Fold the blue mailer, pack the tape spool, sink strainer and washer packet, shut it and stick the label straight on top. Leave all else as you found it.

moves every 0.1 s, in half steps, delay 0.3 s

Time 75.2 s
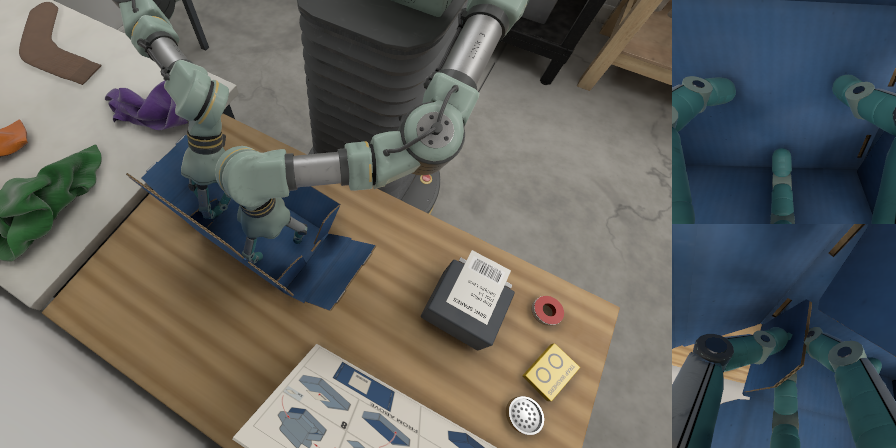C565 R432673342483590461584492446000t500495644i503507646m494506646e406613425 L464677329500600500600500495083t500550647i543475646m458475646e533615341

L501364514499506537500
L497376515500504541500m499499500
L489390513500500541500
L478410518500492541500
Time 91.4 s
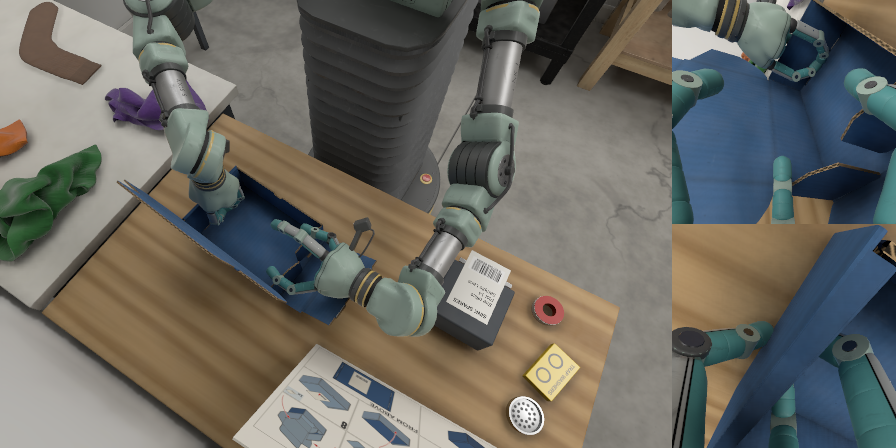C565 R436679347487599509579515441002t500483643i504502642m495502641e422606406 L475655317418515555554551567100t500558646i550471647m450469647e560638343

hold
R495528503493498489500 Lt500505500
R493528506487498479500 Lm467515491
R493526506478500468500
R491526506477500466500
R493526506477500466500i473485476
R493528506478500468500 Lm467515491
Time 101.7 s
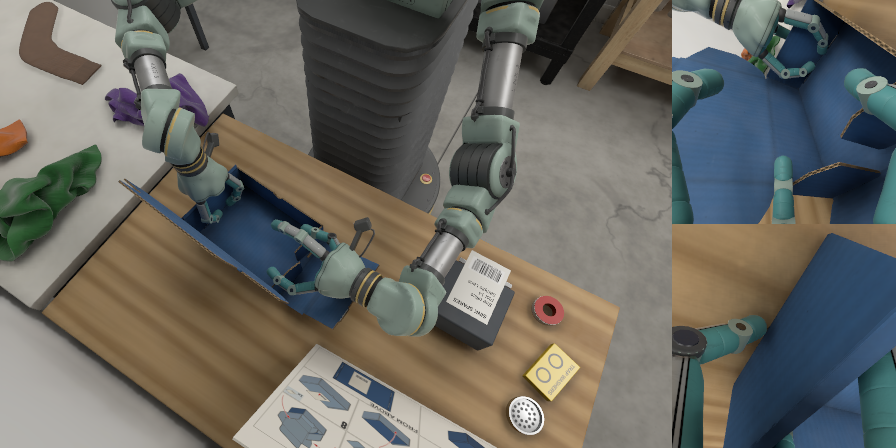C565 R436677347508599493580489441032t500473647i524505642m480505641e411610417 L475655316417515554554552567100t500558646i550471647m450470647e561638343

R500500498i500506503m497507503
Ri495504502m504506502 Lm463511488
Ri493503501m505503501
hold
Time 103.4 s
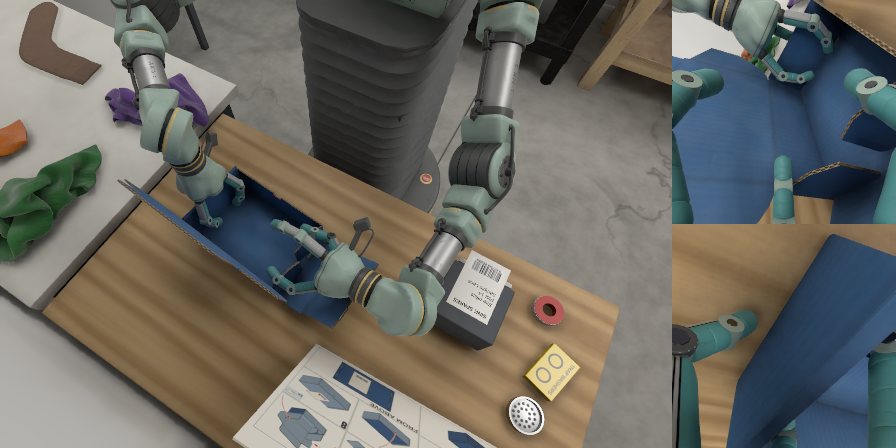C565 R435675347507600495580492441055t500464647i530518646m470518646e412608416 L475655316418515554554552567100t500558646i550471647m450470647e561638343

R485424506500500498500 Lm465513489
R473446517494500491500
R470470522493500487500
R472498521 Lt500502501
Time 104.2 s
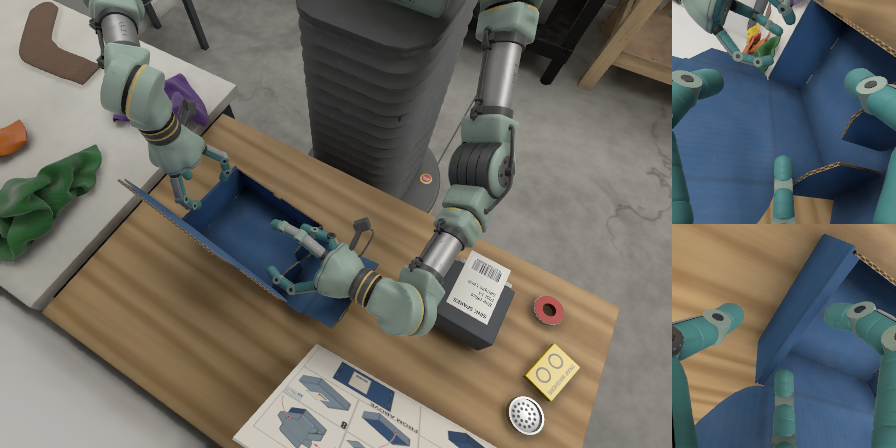C565 R430658350508600494580490441070t500457647i537521646m463522646e407598420 L475655316418515554554551567100t500559647i550471647m450471647e561638343

R500532500i500500501
R498538500 Lm465513490
R498542500m499499501
R498544500i500499502m499499502
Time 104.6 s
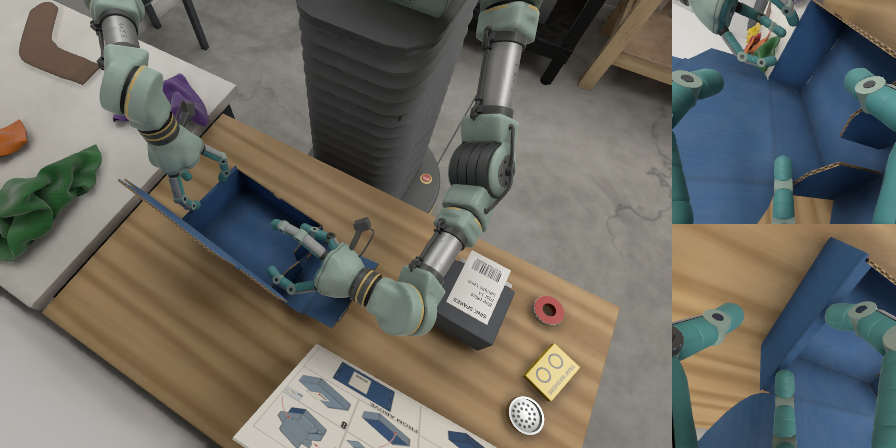C565 R430660350509599493580488441070t500457647i537522645m463522646e406600421 L475655317418515554554552567100t500558647i550471647m450470647e561638343

hold
Ri499500503 Lm467514490
Ri499500503 Lt500503499
Rm498499503 Lt500504499
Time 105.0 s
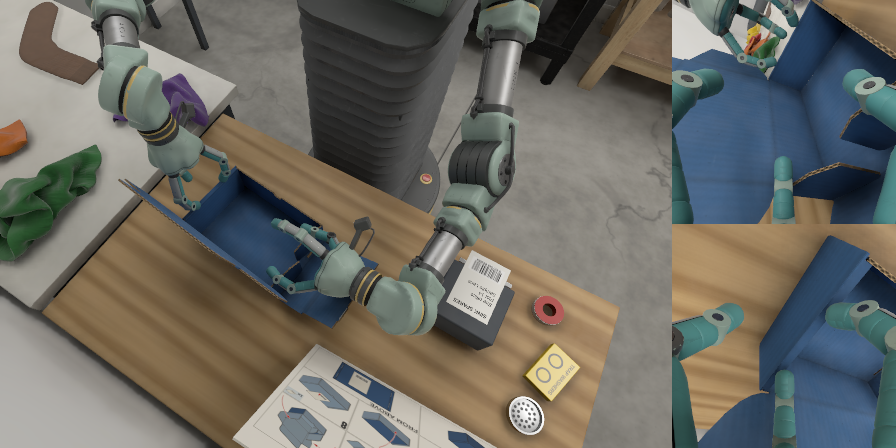C565 R430660350510599492580487441070t500457647i538521645m464521645e406600422 L475655317418515554554552566100t500557647i550471647m449470647e561638343

Ri499500504 L502540501t500498500i496502500m485510497
L502526501t500489500i490506500m505508499
Rm497500503 L502508501m508507499
L503476503509502494500i496503500m506508500
Ri498502503 L505444503504506499500i497502500m501507500
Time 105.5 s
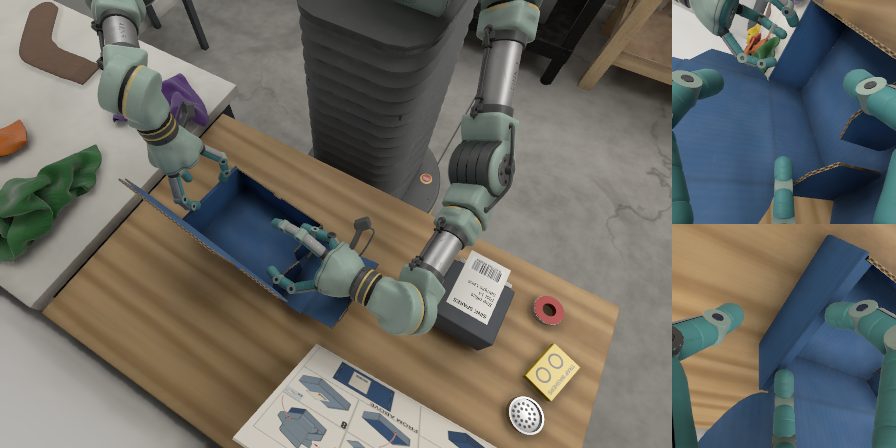C565 R430660350511599491580486441069t500457647i538521646m464521646e406600422 L475655317418516554554552567097t500556646i548472646m451470647e561638343

Rm494501503 L510426500490514502500t500490499i485509498m514510498
Ri496503503m493502503 L517434494480518503500t500478495i471517491m528516492
Ri495503503m493502503 L523456486469520501500t500501500i501499500m499499500
Rm492502503 L525476477463520501500
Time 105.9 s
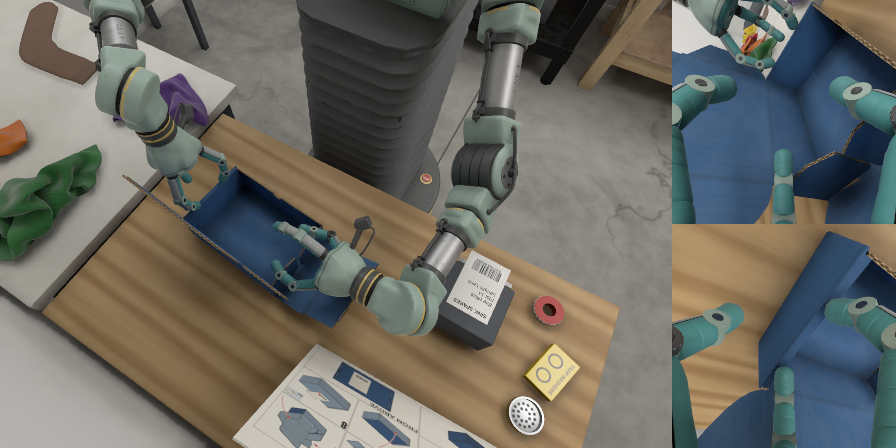C565 R430660349511599492580486441068t500457647i540520646m466520646e406600422 L476651317419516556556548567078t500546646i541476647m459476646e563636341

Ri495503503 L528490473459520500500t500514503i517490504
Ri495504502m492503502 L528494471459522500500m492496501
L528496473459522500500
Rm491503502 L528494473459520500500
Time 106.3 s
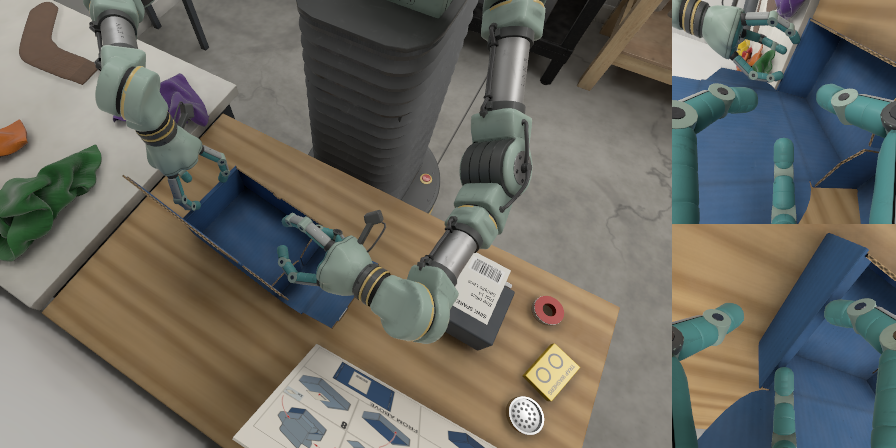C565 R430660350511599492580486441069t500457647i539520647m465520647e405600422 L481644315426527561563560550067t500543646i535480646m465479646e563626336

L530496472456520498500
Ri495504502 L531496474456520498500
Rm491503502 L529496474458520498500
Rm490503502 L529496474458520498500
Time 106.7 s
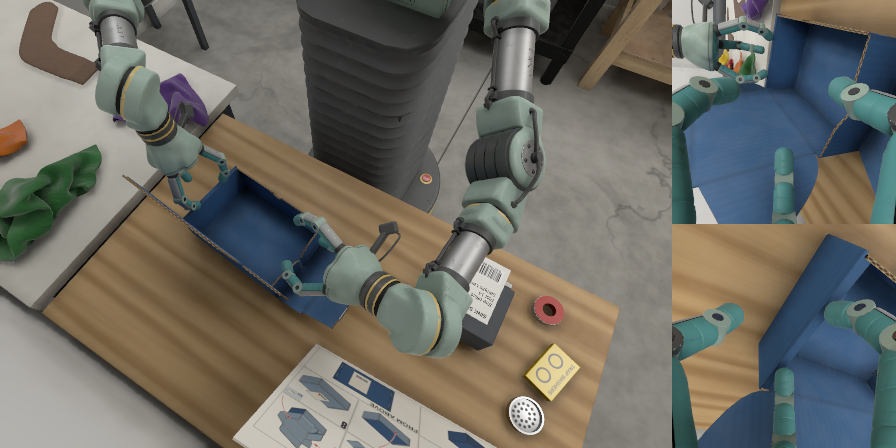C565 R430660350511599492580486441069t500457647i538521647m464521646e405600422 L486643310433542561568569526075t500546647i539477646m460477646e563617333

L528496473458520498500
L528496473458520498500
Ri495504501 L529496474459522500500
Rm490503502 L529496474457522500500
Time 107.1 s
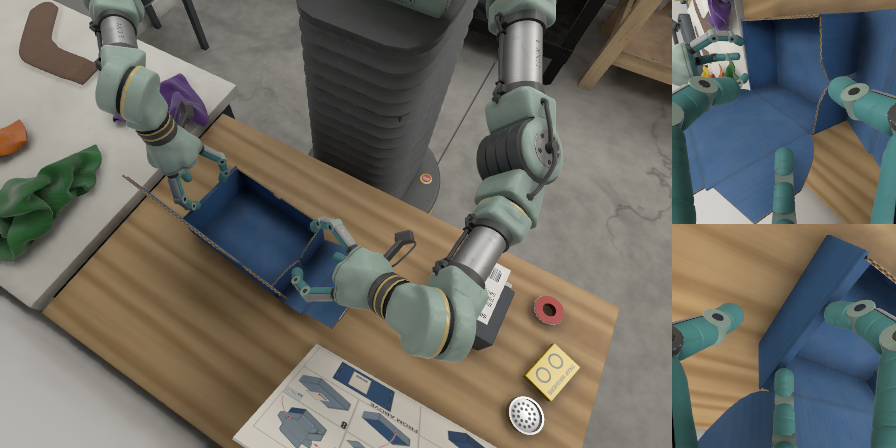C565 R430660350511599492580486441069t500457647i538521647m464521646e405600422 L492643306441558556570571500075t500546647i539477646m460477646e565611331

Ri495505501m489503502 L529496474457520500500
L529498474458520498500
Rm489504503 L530500472461516493500
L534504469464514486500
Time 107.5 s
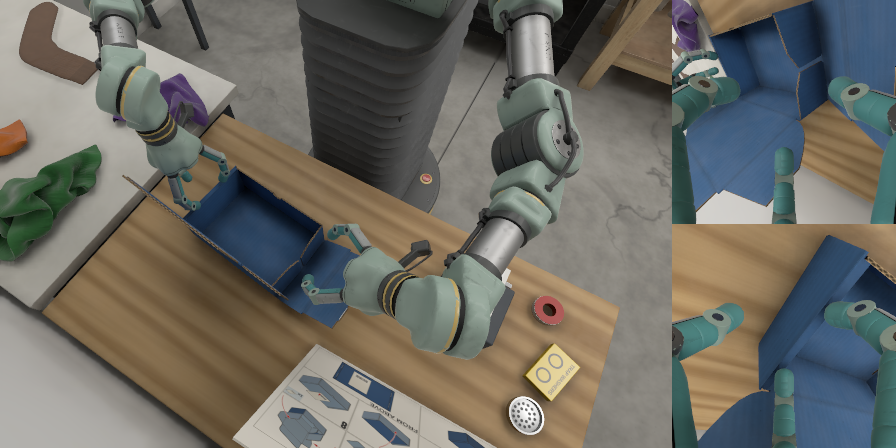C565 R430660350511599492580486442069t500457647i538521646m464521646e405600422 L497643301448571547569568473075t500546647i539477646m460477646e570607330

Ri495505502 L538510468467508475500
Rm489504503 L539514466470504468500
L541518465471502464500e500478498
Rm488504503 L540518468473500465500
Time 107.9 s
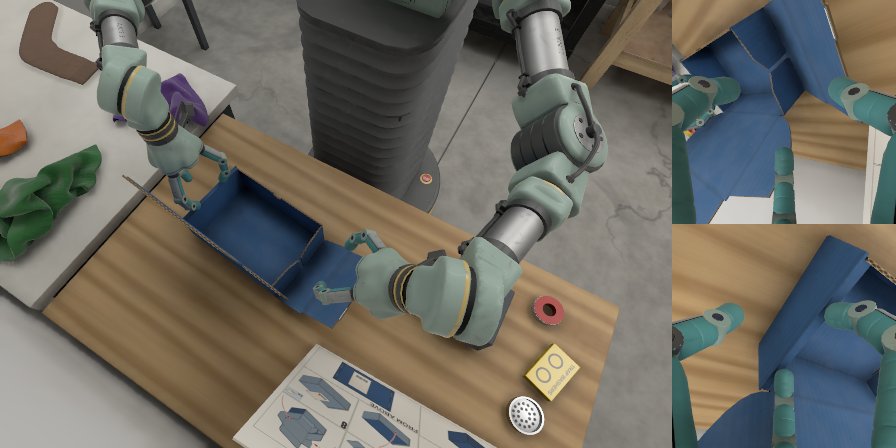C565 R430660350511599492580486442069t500457647i537521646m463521646e405600422 L503643296456583533568555452075t500546647i539477646m460477646e574603329

Ri495505503 L527514477481500474500
hold
hold
Rm488504503
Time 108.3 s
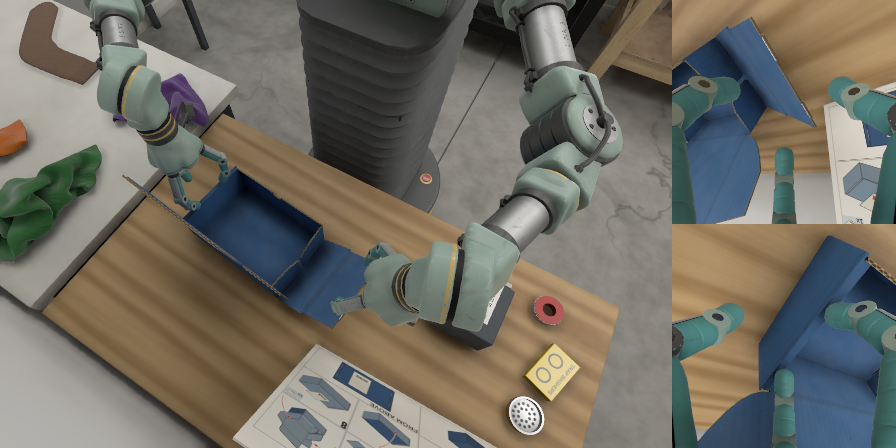C565 R430660350511599492580486442070t500457647i537522646m463521646e405600422 L511646290474595519576532444075t500546647i539477646m460477646e574600329

L498500499
hold
Rm487504503
hold
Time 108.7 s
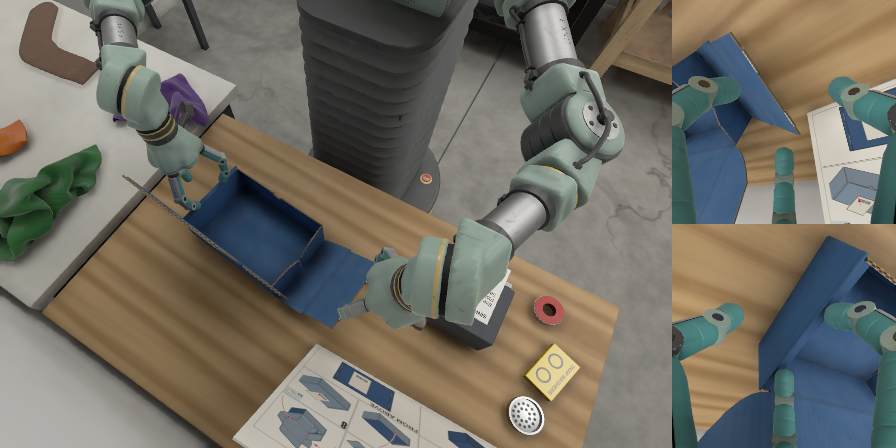C565 R430660350511599492580486442070t500457647i537522647m463522646e405600422 L512647289478596517577528443075t500546647i539477646m460477646e574599329

L497502497
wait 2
Ri496505502
hold
Rm486504502
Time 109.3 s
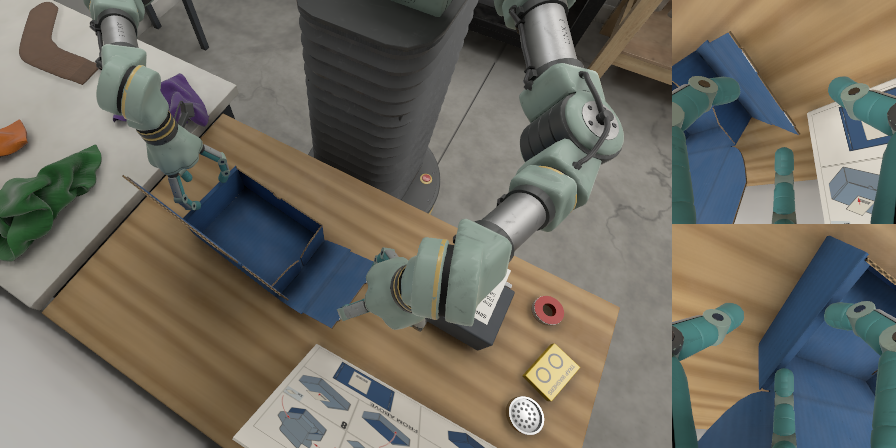C565 R430660350511599492580486442069t500457647i537522647m463521647e405600422 L512647289478596517577528443075t500546647i539477646m460477646e574599329

L503516495
L510542489
L514566488
Ri497504501 L512574489500502502500
L505568495503502503500
L498562500503500505500
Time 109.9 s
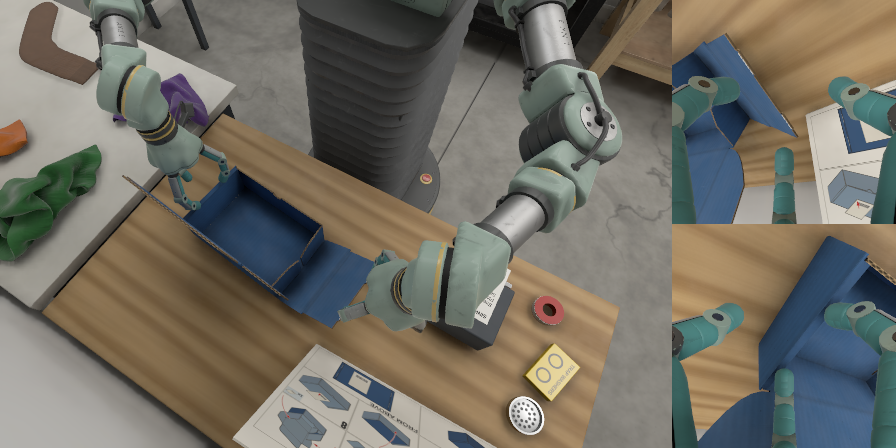C565 R430660350511599492580486442069t500457647i537522647m463522647e405600422 L513651288478596517577528443075t500546647i539477646m460477646e574602329

Rm485504502 L484546510506500507500
L468524522509500510500
L456494531509500512500
Rm485505502 L451468535507500511500
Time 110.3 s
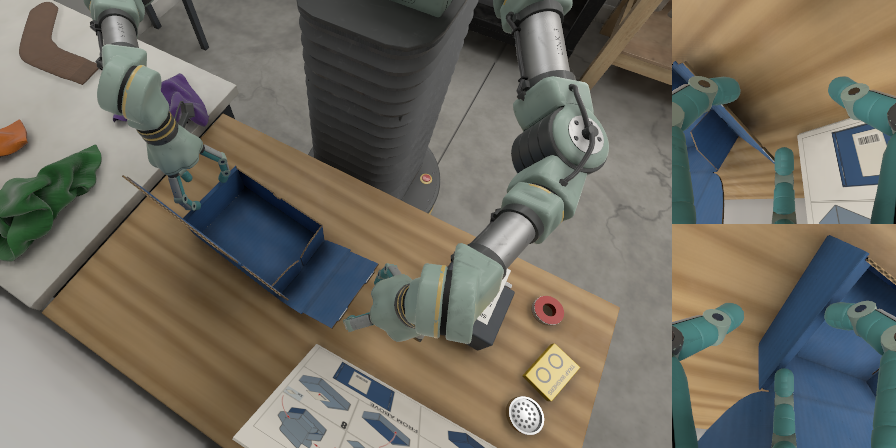C565 R430660350511599492580486442069t500457647i537522646m463521647e405600422 L514663288476595518576530443075t500546647i539477646m460477646e574608330

L442456543506500507500
L434456549505500505500i500496501m500497501
Ri497505503m485506502 L434458549505500505500
Ri497505503 L433462547506500507500i500499500m500499500
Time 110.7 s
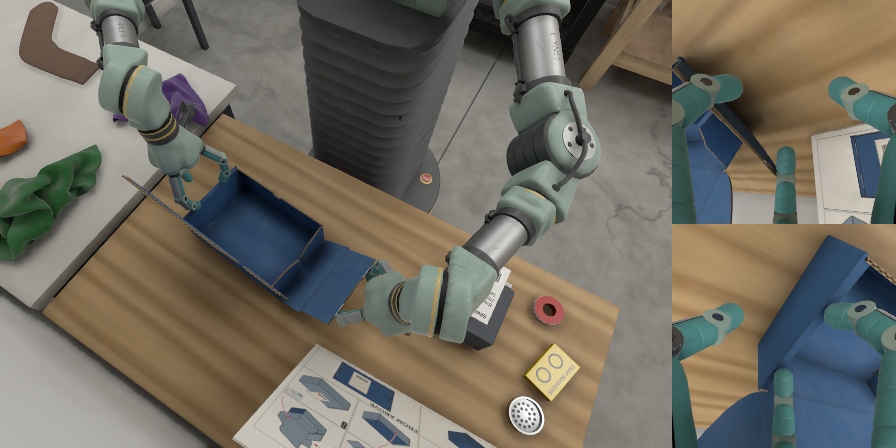C565 R430660350510599492580487442069t500457647i537521646m463520646e405600422 L509660292469592522574538445074t500546647i540480646m460479646e573609330

L434474549506500509500
L432484550506500509500
L437490546506500507500
Rm484505502 L446490540502500501500
